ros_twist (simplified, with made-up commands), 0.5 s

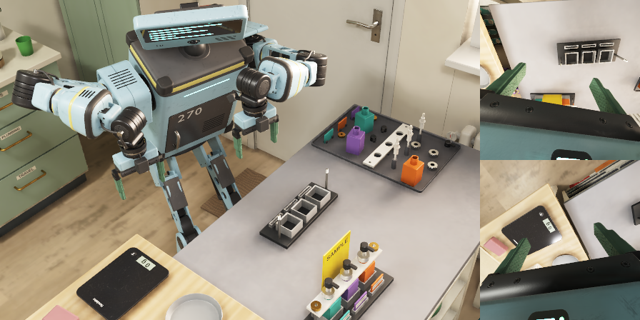R 403 -362 324, 0 0 -100, 0 100 0, 110. L 481 -30 353, 0 0 -100, 0 100 0, 110. Base. Camera 1575 -738 1362, -67 40 -63, 55 83 -6

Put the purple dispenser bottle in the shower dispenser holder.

right_twist: {linear: {x: 0.000, y: 0.000, z: 0.000}, angular: {x: 0.00, y: 0.00, z: 0.00}}
right_gripper: {position: 0.110}
left_twist: {linear: {x: 0.014, y: 0.029, z: -0.004}, angular: {x: -0.02, y: 0.01, z: 0.02}}
left_gripper: {position: 0.110}
cmd_vel: {linear: {x: 0.000, y: 0.000}, angular: {z: 0.000}}
